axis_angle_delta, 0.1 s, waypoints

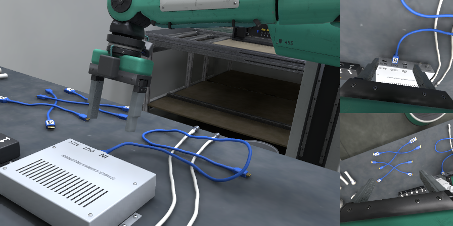R 515 -464 296, 0 0 -100, 0 100 0, 110. L 650 -183 88, 25 5 -97, -15 99 1, 84. Camera 1032 272 333, -72 -59 -36, -66 75 8

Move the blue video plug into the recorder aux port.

right position: 0.0 0.0 0.0; rotation: -0.75 -0.66 0.06 0.1
left position: 0.8 -0.1 -2.0; rotation: -0.55 -0.67 -0.50 0.4
